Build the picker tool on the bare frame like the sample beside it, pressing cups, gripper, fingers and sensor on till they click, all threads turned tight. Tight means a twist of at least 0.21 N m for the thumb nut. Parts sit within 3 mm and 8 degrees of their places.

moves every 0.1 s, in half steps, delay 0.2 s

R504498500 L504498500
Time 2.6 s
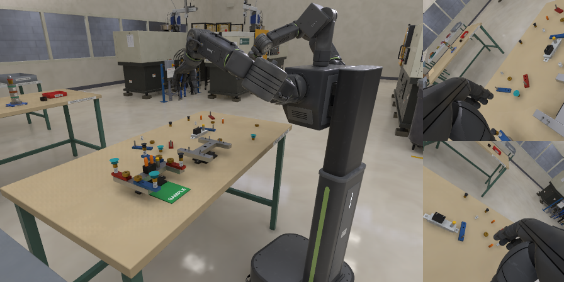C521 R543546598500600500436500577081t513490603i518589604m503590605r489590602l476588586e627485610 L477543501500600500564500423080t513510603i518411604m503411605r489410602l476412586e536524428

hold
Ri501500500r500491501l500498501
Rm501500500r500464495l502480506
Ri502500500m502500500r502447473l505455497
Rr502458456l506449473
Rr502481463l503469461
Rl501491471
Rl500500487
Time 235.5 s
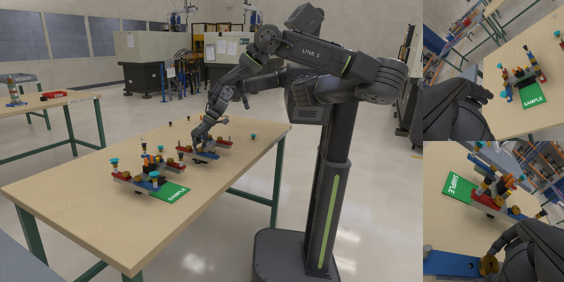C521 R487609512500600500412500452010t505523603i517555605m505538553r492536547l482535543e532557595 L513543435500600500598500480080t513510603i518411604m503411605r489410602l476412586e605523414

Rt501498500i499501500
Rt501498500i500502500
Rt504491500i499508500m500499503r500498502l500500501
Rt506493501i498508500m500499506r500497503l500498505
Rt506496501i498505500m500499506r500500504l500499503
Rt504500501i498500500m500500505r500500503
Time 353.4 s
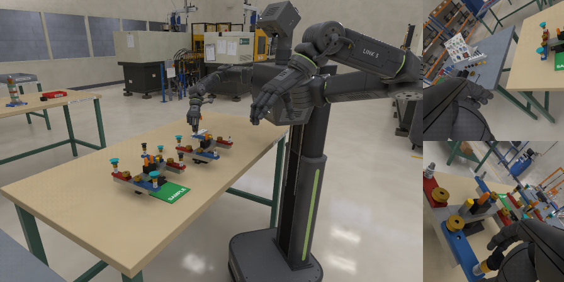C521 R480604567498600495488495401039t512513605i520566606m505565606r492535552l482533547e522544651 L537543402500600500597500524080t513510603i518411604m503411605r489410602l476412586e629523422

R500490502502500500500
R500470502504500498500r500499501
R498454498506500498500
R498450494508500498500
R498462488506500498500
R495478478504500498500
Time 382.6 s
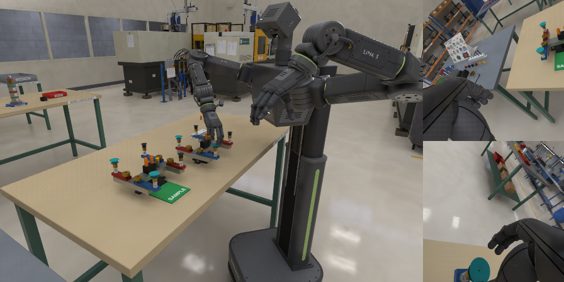C521 R504594500499600500540500408046t513510604i520568605m505569605r492534555l482533550e482523588 L537543402500600500597500524080t513510603i518411604m503411605r489410602l476412586e628524422

hold
hold
hold
hold
hold
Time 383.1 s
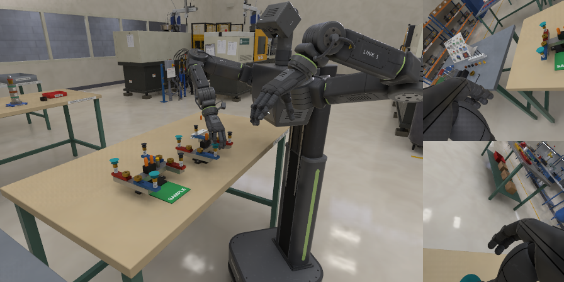C521 R506596493500600501540501408046t513510604i520568605m505569605r492534555l482533550e482522581 L537543402500600500597500524080t513510603i518411604m503411605r489410602l476412586e628524422

R502500502
R502506502
R502512502
R502516502
R502516502
R500520504
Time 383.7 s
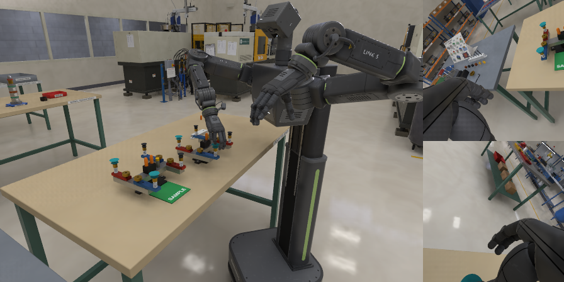C521 R506597493500600500540500408046t513510604i520568605m505569605r492534555l482533550e482522580 L537543402500600500597500524080t513510603i518411604m503411605r489410602l476412586e628524422

R500520504
R498520504
R500520504t500502501
hold
hold
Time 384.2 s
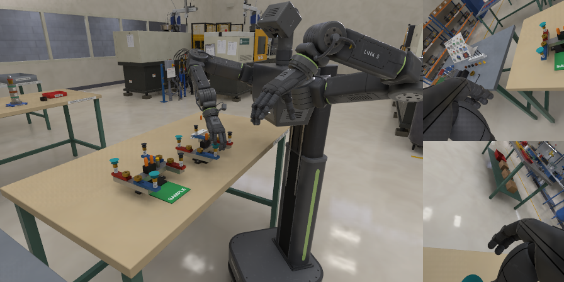C521 R507597493499600502540502408047t512509604i520568605m505569605r492534555l482533550e482522579 L538543402500600500597500524080t513510603i518411604m503411605r489410602l476412586e628524422

R498488504i500499500m500499500
R498476508
R495460522t501506500i500497500m500497499l500500499
R495452546496504498500t501511499i499494500m500494499r500500498l500500498
R493464582498508500500t500501500i500498500m500498500r499500500l500500501e513476590
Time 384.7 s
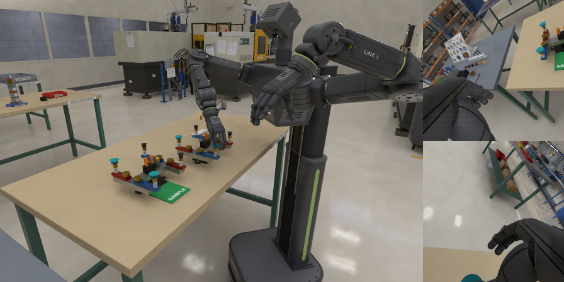C521 R506596494499600502540502408045t512510605i520568605m505568606r492534555l482533550e482522580 L537543402500600500597500524080t513510603i518411604m503411605r489410602l476412586e628524422

R490486614498510500500t500498500r500500501l500500501e520486617
R484506637500512500500e528500637
R483516645500512498500e539514649
R481520647502512500500
R483522647502512500500
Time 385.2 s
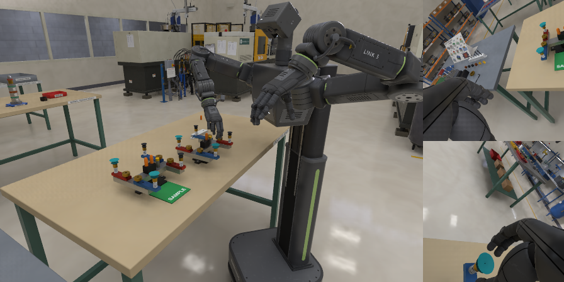C521 R504591510500600500535500406038t513514604i520565605m505565605r492534555l482533550e485519600 L537543402500600500597500524080t513510603i518411604m503411605r489410602l476412586e628524422

R485522645502512500500
R485522647502512500500e601572651
R485522647502512500500
R485522647502512500500
R483522647502512500500
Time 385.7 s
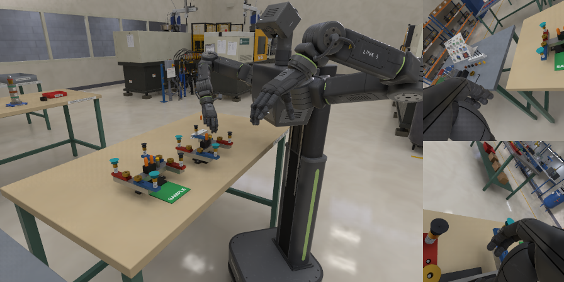C521 R500595537500600499527500404039t513513604i520565605m505565605r492534556l482533550e499528632 L537543402500600500597500524080t513510603i518411604m503411605r489410602l476412586e628524422

R483522645502512498500
R483522647502514498500
R483522647502514500500
R483522647502518500500
R483524647502522500500
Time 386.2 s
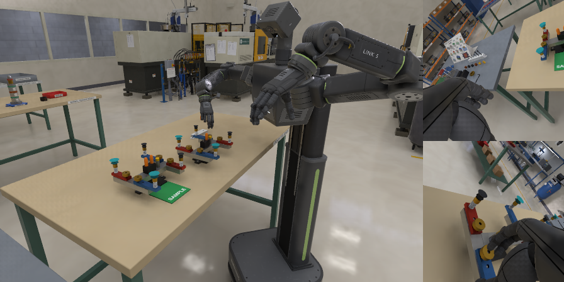C521 R496600570500600499517499401039t513513604i520565605m505565605r492534556l482533550e529543654 L537543402500600500597500524080t513510603i518411604m503411605r489410602l476412586e628523422

R483524647502534498500
R483522647502546498500e606532503
R483522647502558498500e602532497
R483522647502564500500e592530491
R481522647502570500500e578520490
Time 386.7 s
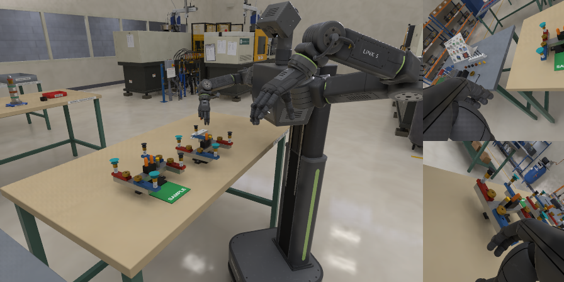C521 R492604600500600499497499400039t513513604i520565605m505565605r492534556l482533550e554551659 L537543402500600500597500524080t513510603i518411604m503411605r489410602l476412586e628523422

R481522647502572498500e564518488
R481522647502574498500
R481522649502574498500
R481522649502574500500
R483522647502572500500e516506496
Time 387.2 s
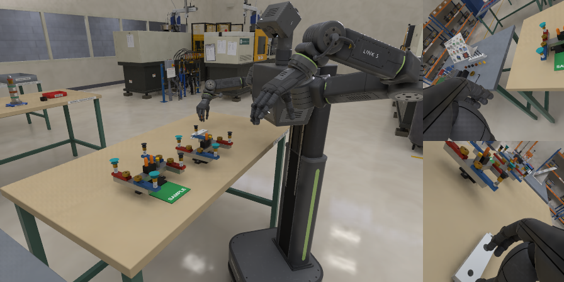C521 R489608627500600498455499411039t513513604i520565605m505565605r492534556l482533550e570556657 L537543402500600500597500524080t513510603i518411604m503411605r489410602l476412586e628523422

R483522647502574498500e506506498
R481522647502574498500
R481522647502574498500
R479520647502574500500
R481520647502574500500
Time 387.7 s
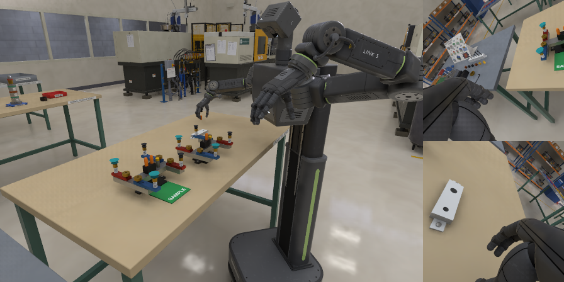C521 R485614660501600498414500450039t513513604i520565605m505565605r492534556l482533550e573557656 L537543402500600500597500524080t513510603i518411604m503411605r489410602l476412586e628524422

R480520643502572500500
R484518623502562498500
R487512596504548498500
R492506560504530500500
R495502530504516500500
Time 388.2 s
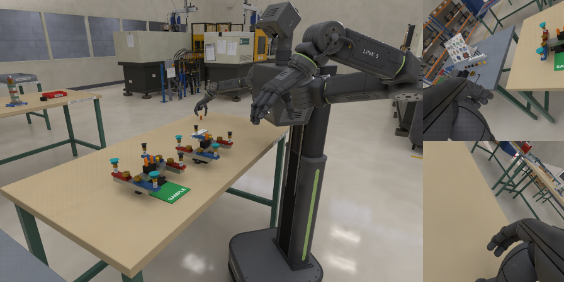C521 R481618687501600497400501494039t513513604i520565605m505565605r492534556l482533550e566556657 L537543402500600500597500524080t513510603i518411604m503411605r489410602l476412586e628524422

hold
hold
R500498500
hold
hold
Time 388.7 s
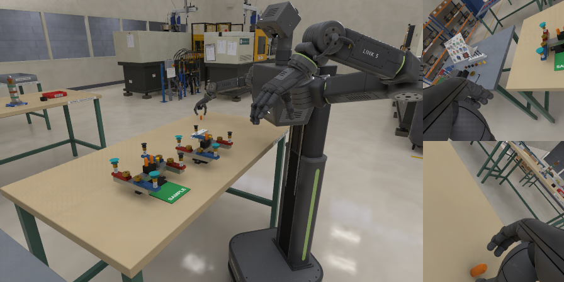C521 R480619697501600498401501511039t513513604i520565605m505565605r492534556l482533550e562555658 L537543402500600500597500524080t513510603i518411604m503411605r489410602l476412586e628524422

hold
R500498496
hold
hold
R500500498
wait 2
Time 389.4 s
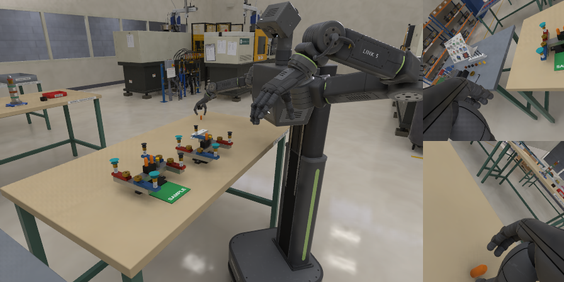C521 R480619697501600498401501511039t513513604i520565605m505565605r492534556l482533550e562555658 L537543402500600500597500524080t513510603i518411604m503411605r489410602l476412586e628524422

hold
R502508502t500505500i500495500m500495500
R502516502502500502500
R502524502t500505500i500495500m500495500
R502524502502500502500t500504500i500495500m500495500
R502520500t500504500i500495500m500495500
R502516500t500504500i500495500m500495500
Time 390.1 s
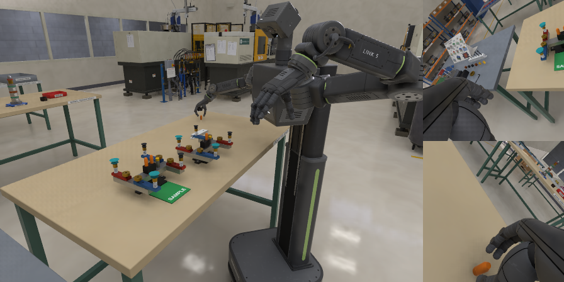C521 R480622697500600499401500511029t513518604i520560605m505560605r492534556l482533550e562556658 L537543402500600500597500524080t513510603i518411604m503411605r489410602l476412586e628524422

Rt500504500i500495500m500495500
Rt500504500i500495500m500495500
Rt500504500i500495500m500495500
Rt500505500i500495500m500495500
Rt500505500i500495500m500495500
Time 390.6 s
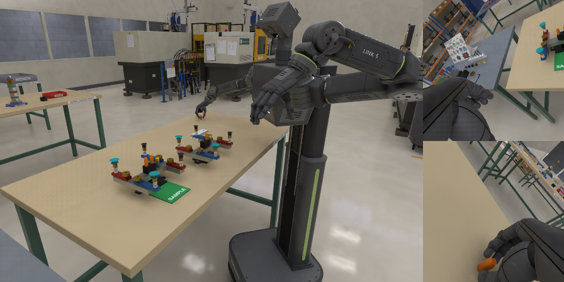C521 R480624697500600499401500511015t513524605i520552605m505552605r492534556l482533550e561557658 L537543402500600500597500524080t513510603i518411604m503411605r489410602l476412586e628524422

Rt500505500i500495500m500495500
Rt499500500i500499500m500495500
Rt500504499i499498499m500499499
Rt501510497i499496498m500497498r500500498l500500499
Rt501513496i499495498m500497497l501500498
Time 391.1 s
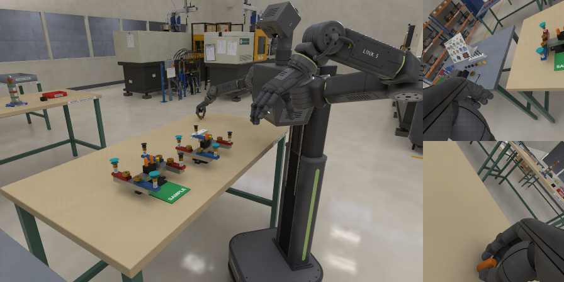C521 R480624697500600499401500511008t513526605i520547606m505546606r492534556l482533550e561557658 L537543402500600500597500524080t513510603i518411604m503411605r489410602l476412586e628524422

R502488490500496500500t501511497r500500497e512502498
R501464474500490500500i498494498m500495498l501500498e522494499
R504448446500480500500t501510497r500500498l500500498e536490499
R507444414500468500500r500500498l500500498
R508450388500458500500t501512496i499493497m500494497r500500498l500500498
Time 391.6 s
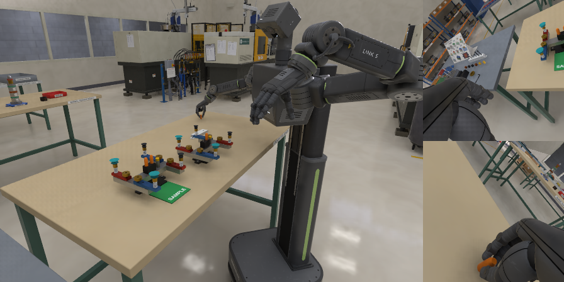C521 R480622695500600500400500508006t513529605i520547606m505547605r492534553l483533547e563557658 L537543402500600500597500524080t513510603i518411604m503411605r489410602l476412586e628524422

R510456374498452500500t501513495i499492497r500500498
R510460370498452500500t501514495m499493497r500500498l500500498
R510462370498450500500r500500498
R508464370498450500500l500501499e522498495
R510464370496450498500r499501499l500501499e512498498
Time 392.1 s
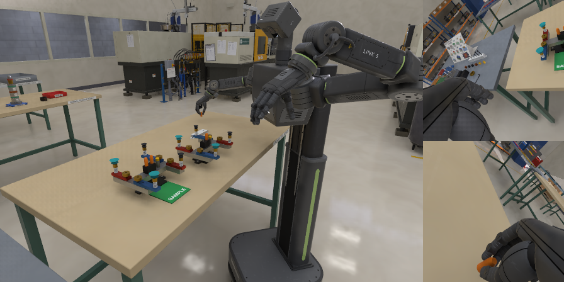C521 R482612672500600500402500478005t513529604i521547605m505546605r492533549l482533545e572554657 L537543402500600500597500524080t513510603i518411604m503411605r489410602l476412586e628524422

R508464368496450498500e502498500
R508464368496450498500e494496502
R508464368496450500500e488500502
R510462368496450500500m500494497r500501499l500501499
R510462368496450500500
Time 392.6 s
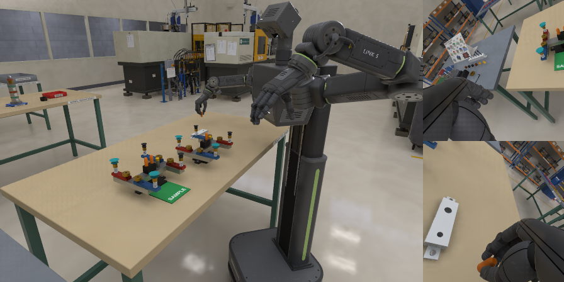C521 R483604645501600500416501446005t513529604i521547605m505546605r491534548l482534543e575553656 L537543402500600500597500524080t513510603i518411604m503411605r489410602l476412586e628524422

R510464370498450500500
R508464370498450500500e448494510
R510464370496450500500
R510464370496450500500
R510462370496450500500
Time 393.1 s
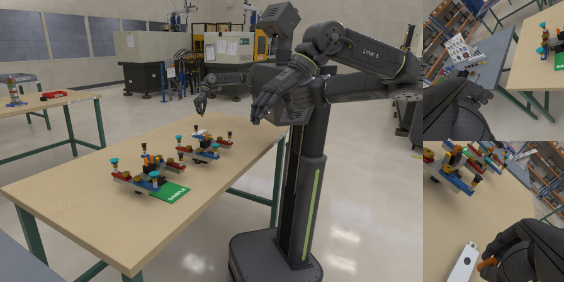C521 R485597618501600499440500420005t513529604i521547605m505546605r492535547l482535543e569551658 L537543402500600500597500524080t513510603i518411604m503411605r489410602l476412586e628523422

R510462370496450500500
R510462368496450500500
R510464368496450500500
R510464368496450500500
R510464370496452500500
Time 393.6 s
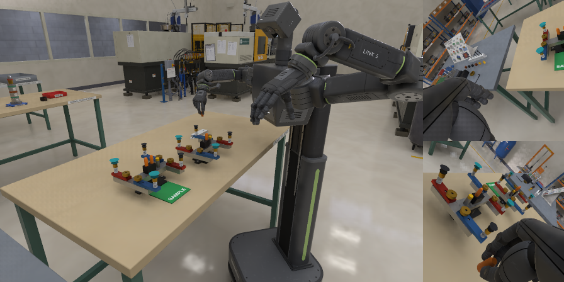C521 R487590593501600498468499405005t513529604i521547605m505546605r492535547l482535543e552548659 L537543402500600500597500524080t513510603i518411604m503411605r489410602l476412586e628524422

R510462370496452500500
R510462370496452500500t502514495r500501500e364454442
R510462370496450500500e364448428
R510462370498450500500
R510462370498450500500
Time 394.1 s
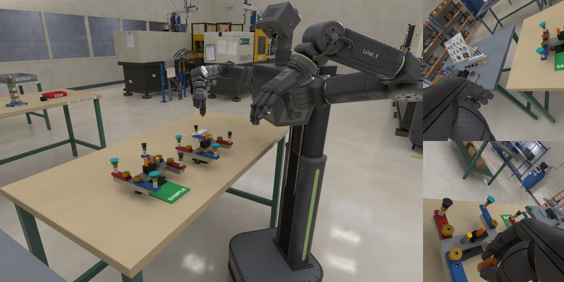C521 R488581563502600497507497400005t513529604i521547605m505546605r492535547l482535543e524540652 L537543402500600500597500524080t513510603i518411604m503411605r489410602l476412586e628524422

R510476372496452500500
R510498376496454502500
R509536398496462502500e417498397
R508582432496474502500e444522430
R505604466e467538457
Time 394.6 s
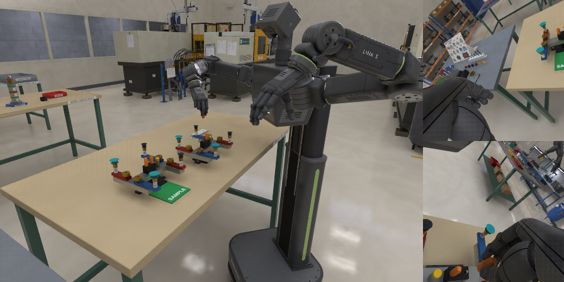C521 R490576539503600497538496407004t513529604i521547605m505546605r492536547l482535543e498531632 L537543402500600500597500524080t513510603i518411604m503411605r489410602l476412586e628524422

R504600490e483540481
R502572500
R502540502
hold
R502504502500500500500
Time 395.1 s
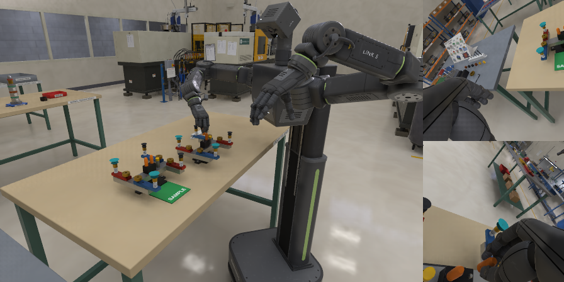C521 R491595530503600496548495412004t513529604i521547605m505546605r492536547l482535543e490537622 L537543402500600500597500524080t513510603i518411604m503411605r489410602l476412586e628524422

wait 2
R500500502
hold
R500502502
R500506504
R498510506
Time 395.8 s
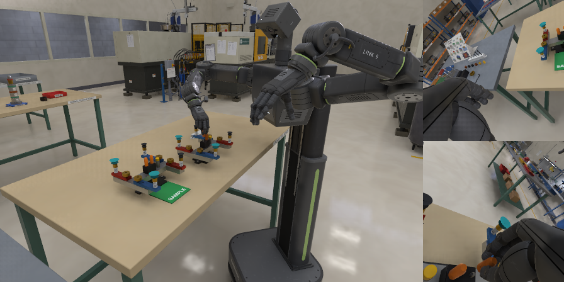C521 R490596530503600496548495412004t513529604i521547605m505546605r492536547l482535543e490538622 L537543402500600500597500524080t513510603i518411604m503411605r489410602l476412586e628524422

R498512506502500500500
R498512506
R498512506
R500512504
R500514504
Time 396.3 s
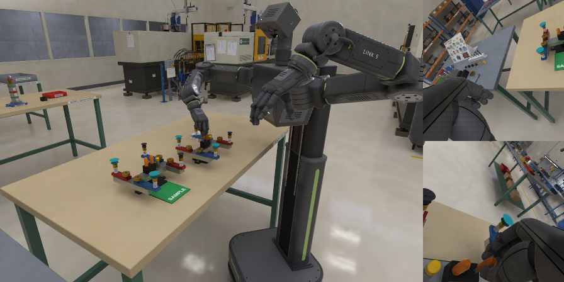C521 R490598531503600497548496412004t513529604i521547605m505546605r492536547l482535543e490539622 L537543402500600500597500524080t513510603i518411604m503411605r489410602l476412586e628524422

R502514502
R502514502
R502510502
hold
hold
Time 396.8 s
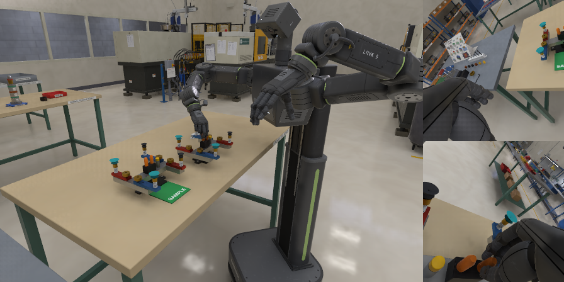C521 R490601531503600497548496412004t513529604i521547605m505546605r492536547l482535543e490540622 L537543402500600500597500524080t513510603i518411604m503411605r489410602l476412586e628524422

hold
hold
Rt503513496i497491497m500493496
hold
R502500504
R502500506
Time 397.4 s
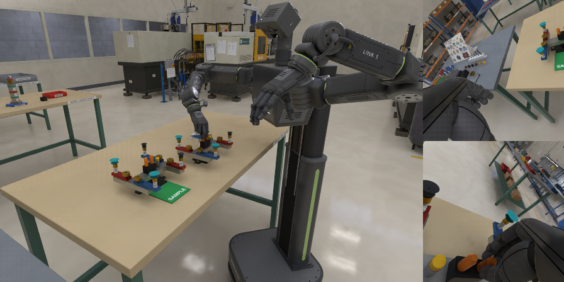C521 R490602531503600497548496412005t514529604i520547606m505546605r492536547l482535543e490541622 L537543402500600500597500524080t513510603i518411604m503411605r489410602l476412586e628524422

hold
hold
R502498506t500509497i499494498m499496498
Rt500502500i500498500m500499500
R502496504t500499500i500501500m500501500
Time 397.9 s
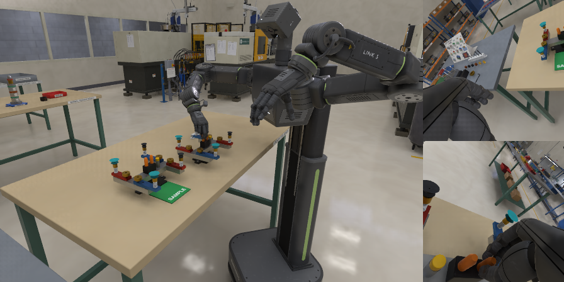C521 R490602531503600497548496412005t514529605i520548606m505546605r492536547l482535543e490541622 L537543402500600500597500524080t513510603i518411604m503411605r489410602l476412586e628524422

Rt500498500i499501500m501501500
R500496502t501498499i499502499m500502499
R500492502t501497500i500502500m500502500
R502482502502500502500t500494500i500508499m500508500r500500501l500500501
R504472502504500504500t499489500i500512499m500513500r500499504l500498504
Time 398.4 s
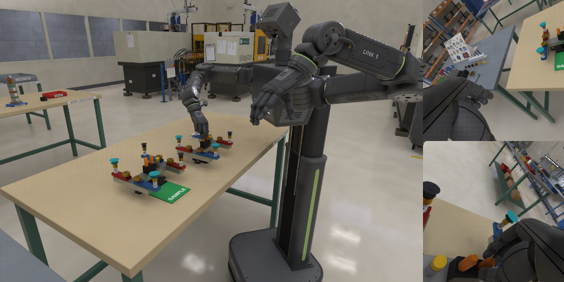C521 R490601532503600497548496412010t514527604i519550606m505549605r492536547l482535543e490541622 L537543402500600500597500524080t513510603i518411604m503411605r489410602l476412586e628524422

R506466500504500504500t498489500i500512499m500513500r500499503l500499503
R508468494504500504500t499493500r500499505l501499505
R510478486t499497500r500499504
R513490478r500499504l501499503e487484474
R515500472r500500502
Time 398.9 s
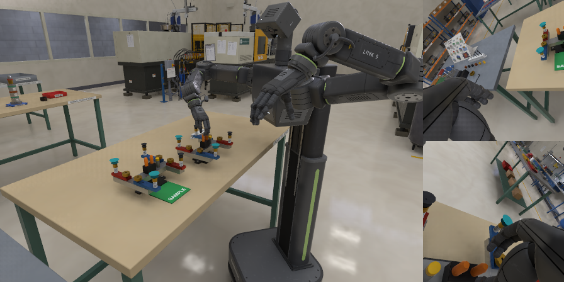C521 R490596531501600499548499412035t513515605i520563605m505563605r492535551l482534546e490538622 L537543402500600500597500524080t513510603i518411604m503411605r489410602l476412586e628524422

R515502470l500500501
R511502480
hold
hold
R502500502
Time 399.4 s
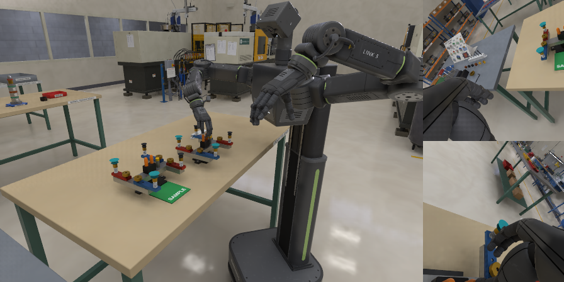C521 R493595525500600500548500412037t513514605i520564605m505564605r492534555l482533550e487535617 L537543402500600500597500524080t513510603i518411604m503411605r489410602l476412586e628523422

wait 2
R502502502
R502508502
R502512502
R500516502
R500518502
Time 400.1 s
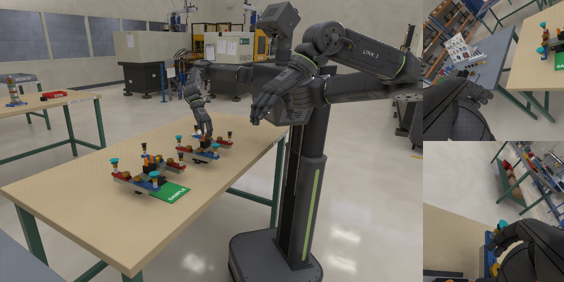C521 R493596525500600500548500412037t513514605i520564605m505564605r492534555l482533550e487536616 L537543402500600500597500524080t513510603i518411604m503411605r489410602l476412586e628523422

R500522502
R500522502t499502500
R500524504
R500526504
Rt499503501
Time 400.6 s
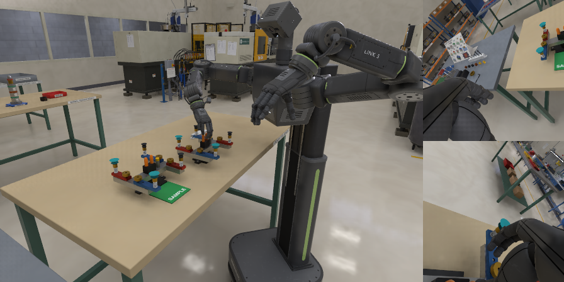C521 R493597525499600501548501412039t513513604i520564605m505564605r492534555l482533550e487536615 L538543402500600500597500524080t513510603i518411604m503411605r489410602l476412586e628523422

hold
Rt500504501
R498526504
hold
Rt500505501
hold
R496500502500500498500t500501501i500504500m500504500
R498490504496500496500t500494501i500509500m500510500
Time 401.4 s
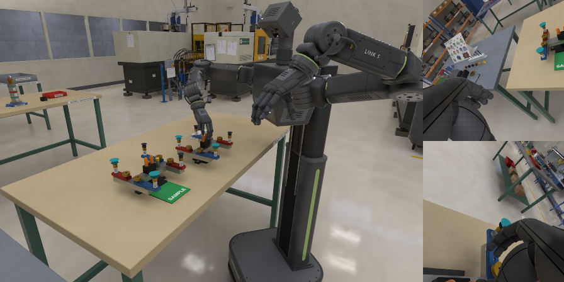C521 R493597525498600502548503412038t512513604i520564605m505564605r492534555l482533550e487536615 L538543402500600500597500524080t513510603i518411604m503411605r489410602l476412586e628523422

R496480506494502496500t500489501i500510500m500511500
R487468528492510496500t500488500i500507500
R476460555496522498500t500494499
R459456583498534500500e555486586
R445456600498544500500e569488596
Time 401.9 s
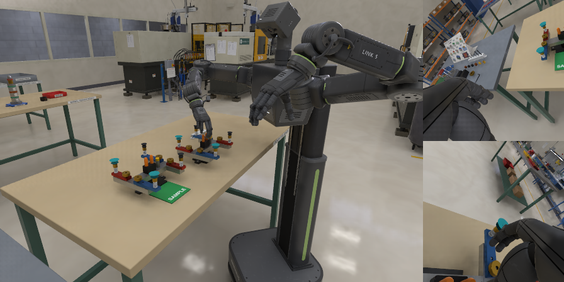C521 R492595525500600501547501412055t512507605i520574605m505574605r492534555l482533550e488536617 L537543402500600500597500524080t513510603i518411604m503411605r489410602l476412586e628524422

R435458608498548498500e577494596
R433458612500550498500e581500590
R434458614500550498500e580502578
R434456614500550500500
R436456614500550498500
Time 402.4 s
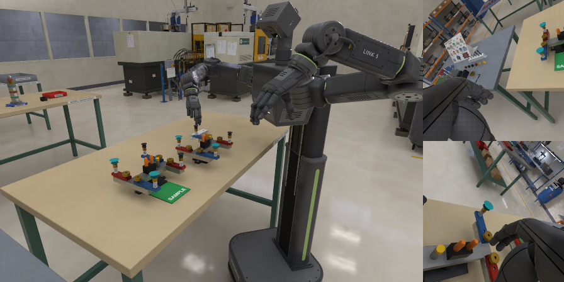C521 R481586545501600499519499402060t512503604i520575605m505576605r492534555l482533550e502534636 L537543402500600500597500524080t513510603i518411604m503411605r489410602l476412586e628523422

R434456614502550498500
R434456616502550498500
R432456616502550500500
R434456614502550500500
R435458612502550498500
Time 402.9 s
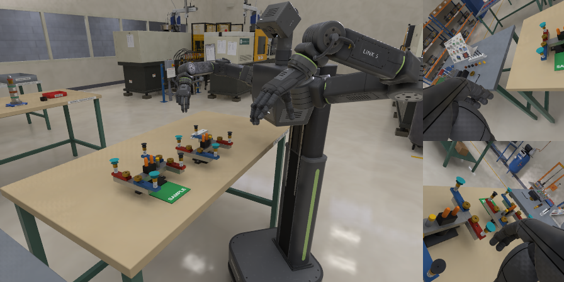C521 R467577569502600498483498402060t512503604i520575605m505576605r492534555l482533550e517536648 L537543402500600500597500524080t513510603i518411604m503411605r489410602l476412586e628524422

R445462596502544498500
R458472575500534500500
R473482545500520500500
R489492522
hold
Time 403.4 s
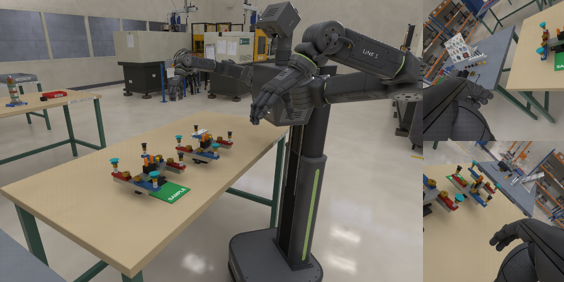C521 R454569590502600497452499412060t512503604i520575605m505576605r492534555l482533550e524538652 L537543402500600500597500524080t513510603i518411604m503411605r489410602l476412586e628524422

R500498502
hold
hold
hold
hold
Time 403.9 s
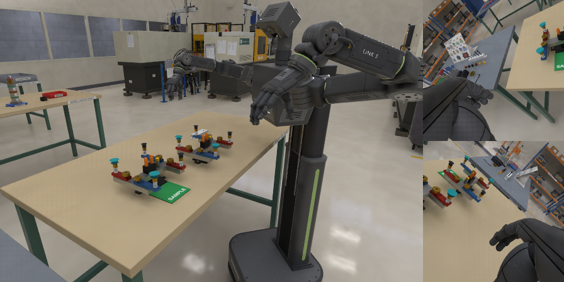C521 R452568593502600497448499414060t512503604i520575605m505576605r492534555l482533550e524538652 L537543402500600500597500524080t513510603i518411604m503411605r489410602l476412586e628524422

hold
hold
hold
hold
hold
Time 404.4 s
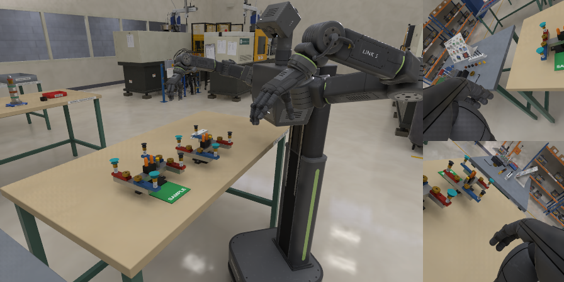C521 R452568593502600498448499414060t512503604i520575605m505576605r492534555l482533550e524538652 L537543402500600500597500524080t513510603i518411604m503411605r489410602l476412586e628523422

done
